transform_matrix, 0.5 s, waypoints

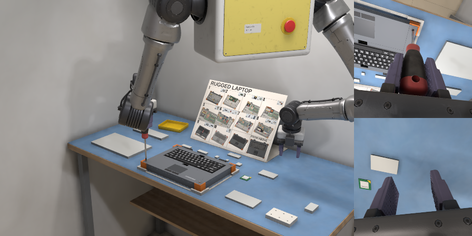R 172 -281 118, 14 -11 -98, -62 -79 0, 52. L 454 219 201, 0 0 -100, 82 58 0, 31. Base. Camera -1154 623 829, 89 -30 -34, -32 -95 -1
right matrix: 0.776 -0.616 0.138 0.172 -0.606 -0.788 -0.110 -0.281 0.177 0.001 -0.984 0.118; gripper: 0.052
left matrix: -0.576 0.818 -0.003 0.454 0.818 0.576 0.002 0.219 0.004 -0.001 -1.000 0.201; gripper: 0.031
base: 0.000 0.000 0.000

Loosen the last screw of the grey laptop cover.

right matrix: 0.776 -0.616 0.139 0.171 -0.606 -0.788 -0.109 -0.281 0.177 0.001 -0.984 0.119
left matrix: -0.802 0.597 -0.002 0.454 0.597 0.802 0.002 0.219 0.003 0.001 -1.000 0.199; gripper: 0.000
